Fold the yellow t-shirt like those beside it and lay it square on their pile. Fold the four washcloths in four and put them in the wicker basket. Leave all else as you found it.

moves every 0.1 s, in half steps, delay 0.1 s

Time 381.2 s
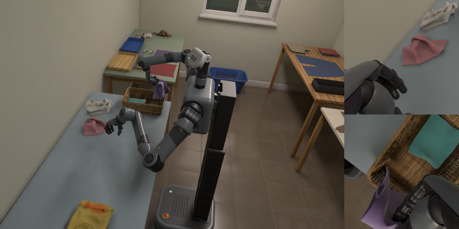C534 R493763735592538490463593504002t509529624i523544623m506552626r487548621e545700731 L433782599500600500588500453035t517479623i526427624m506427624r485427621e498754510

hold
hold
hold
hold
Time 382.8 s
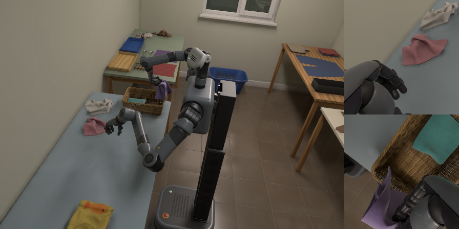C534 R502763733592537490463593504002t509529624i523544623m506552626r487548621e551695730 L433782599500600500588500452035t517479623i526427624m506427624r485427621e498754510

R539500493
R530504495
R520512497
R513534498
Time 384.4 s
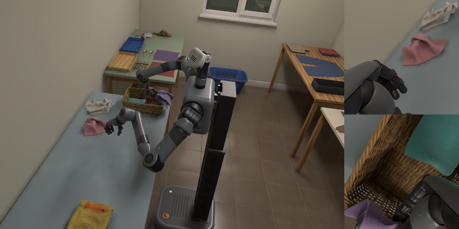C534 R490792735591537483464593507002t509529624i523544623m506552626r487548621e536715729 L433782599500600500588500453035t517479623i526427624m506427624r485427621e498754510

R470522505500502500500
R475518504500502500500
R479514502
R489508500
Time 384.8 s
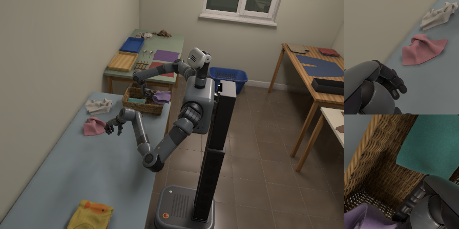C534 R484796736591537482464593507002t509529624i523544623m506552626r487548621e529720726 L432782599500600500588500453035t517479623i526427624m506427624r485427621e498754510

hold
R500500500
hold
hold
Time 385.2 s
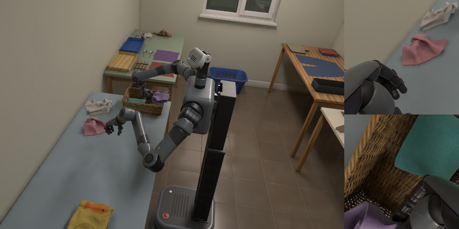C534 R484797736591537482464593507002t509529624i523544623m506552626r487548621e529720726 L433782599500600500588500453035t517479623i526427624m506427624r485427621e498754510

R492504503500502503500
R485510505502504507500
R477514503503504508500
R475518504503504508500
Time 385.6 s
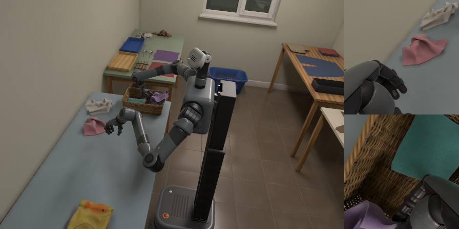C534 R481799737589540480461591509002t509530624i523544623m506552626r487548621e528722725 L433782599500600500588500453035t517479623i526427624m506427624r485427621e498754510

R472520504502504510500
R472522504503506511500
R475522504505506515500
R476522505505506518500
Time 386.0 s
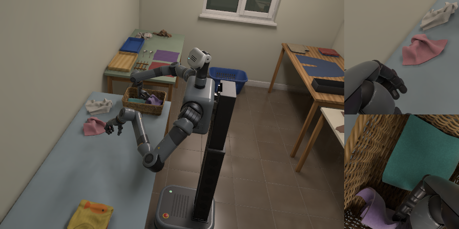C534 R474804737585549478453587513002t509530624i523544623m506552626r487548621e525724723 L432783599500600500588500453035t517479623i526427624m506427624r485427621e498754510

R480520503505508518500
R482518502506508517500
R487514502505506515500
R490512502505504513500
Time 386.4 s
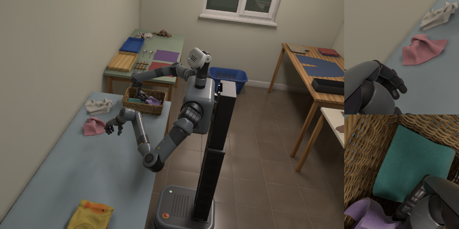C534 R470808738577559475443581518002t509530624i523545623m506553626r487549621e527724724 L433782599500600500588500453035t517479623i526427624m506427624r485427621e498754510

R496506502
R499502499500502503500
hold
R500500500
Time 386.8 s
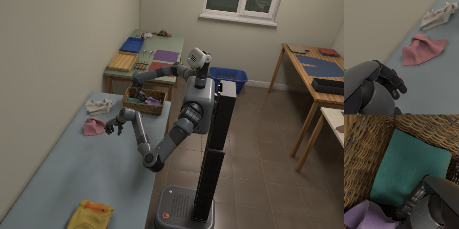C534 R469809738574562475441578520002t509530624i523545623m506553627r487549621e529724725 L433782599500600500588500453035t517479623i526427624m506427624r485427621e498754510

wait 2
Rm500486493r500499500
R497498500t510527491i500496498m500493495r500505501
R494496500t508507498i501512502m500507498r499510500
R494496500t508493500i502522502m500515498r498519500
R493494502t508490500i502520501m500513499r499515500
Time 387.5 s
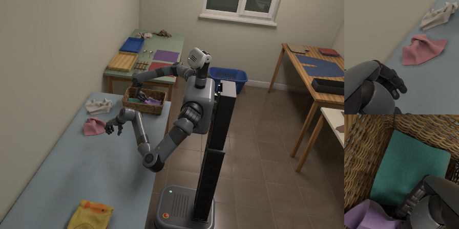C534 R469808738574562475441578520007t511532624i524553625m506558625r487556621e528724724 L433782599500600500588500453035t517479623i526427624m506427624r485427621e498754510

R490494502t505489500i502518499m500514499r499508499
R489492500t501496499i501507499m500511499r500505500
R487492502t500499500m500509500r500504500
R483488503t499501500
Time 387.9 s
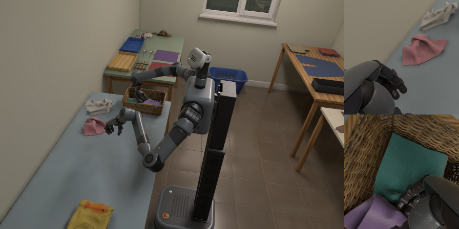C534 R467807738574562475441578520034t518522623i526572624m506572623r485569621e526724724 L433782599500600500588500453035t517479623i526427624m506427624r485427621e498754510

R482484502i500499500
R484478502m500501500
R487472502m500499500
R494466497502496507500m500497500
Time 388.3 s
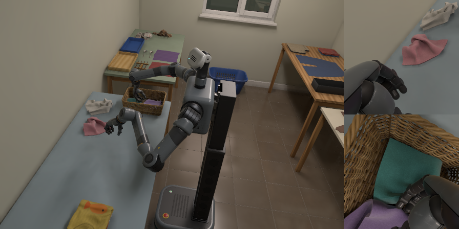C534 R463803739574562475441578520034t517523623i526571624m506576624r485571621e523724723 L432783599500600500588500453035t517479623i526427624m506427624r485427621e498754510

R500460492505492515500m500495500e539460526
R507458487506490520500
R509460484508490521500
R511466483506490522500
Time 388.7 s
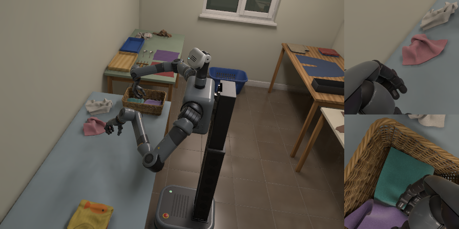C534 R463795737568571482432571519032t517523623i526571624m506571624r485571621e534715728 L433782599500600500588500453035t517479623i526427624m506427624r485427621e498754510

R514470483505490524500
R519474482505490524500
R522480482503490523500
R524486484503492520500
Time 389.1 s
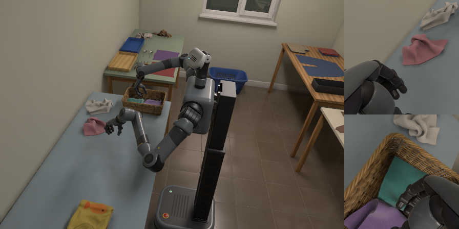C534 R466789734555583490419556516031t517523623i526571624m506571624r485571621e547705731 L432783599500600500588500452035t517479623i526427624m506427624r485427621e498754510

R521490487503492517500
R513496493500496511500
R503500497
R499500499500500500500
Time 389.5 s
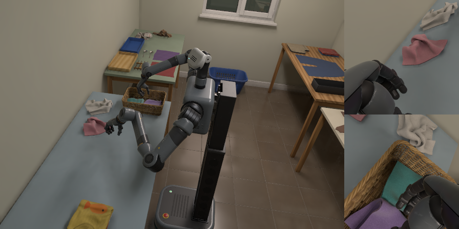C534 R469788731546588493413547513031t517523623i526571624m506571624r485571621e552700731 L433782599500600500588500452035t517479623i526427624m506427624r485427621e498754510

hold
hold
R503500500
hold
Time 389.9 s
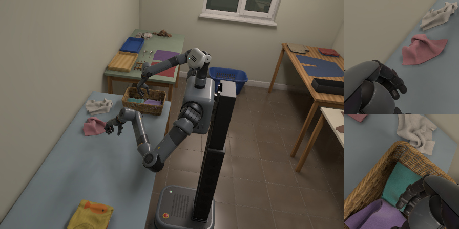C534 R469787731546588494413547513031t517523623i526571624m506571624r485571621e552700731 L433782599500600500588500453035t517479623i526427624m506427624r485427621e498754510

R493500502500500503500
R478500506500498508500
R462502508500494517500
R452506510502492524500
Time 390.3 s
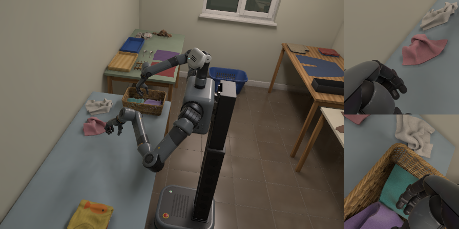C534 R465788732541591495410541511031t517523623i526571624m506571624r485571621e551701731 L433782599500600500588500453035t517479623i526427624m506427624r485427621e498754510

R449512510502492527500
R449516510504492528500
R452522510504492528500
R456530511501492525500
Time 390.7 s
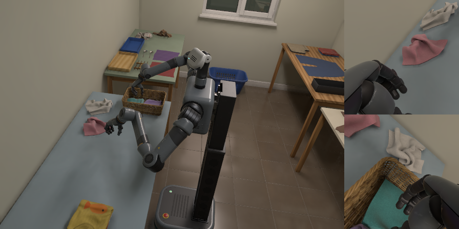C534 R453791734522597499403522506031t517523623i526571624m506571624r485571621e550705731 L433782599500600500588500453035t517479623i526427624m506427624r485427621e498754510

R461538510501494523500
R468546508501494520500
R475548506500496517500
R482544505502496516500
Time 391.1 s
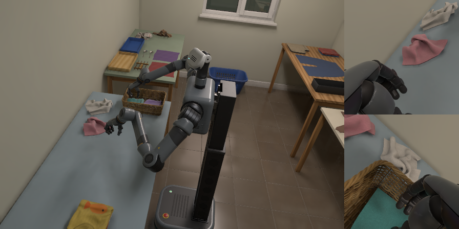C534 R445800736508600499400508502031t517523623i526571624m506571624r485571621e547713731 L433782599500600500588500453035t517479623i526427624m506427624r485427621e498754510

R490532502
R497514500
hold
hold
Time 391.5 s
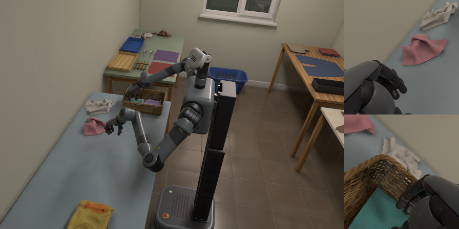C534 R444804736504600500400504501031t517523623i526571624m506571624r485571621e547716731 L433782599500600500588500453035t517479623i526427624m506427624r485427621e498754510

R497504500t500502500i500499500m500498500r500497500
R494512500501502501500i500500501m500500501
R494518500500504503500t501510498i500496499m500498500
R496520499499504501500t500501500i500500501m500501500
R493518499500504500500t500507499i500496499m500497499
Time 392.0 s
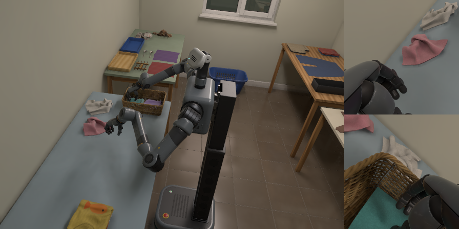C534 R443807736503600500400503502024t517528623i525569624m506569624r486568621e546719730 L433782599500600500588500453035t517479623i526427624m506427624r485427621e498754510

R490518499501504501500t499497501i500499500m500499500
R493518499501504501500t500502500i500497499
R493514499500504500500t500496501i500501501
R494508500m500500501
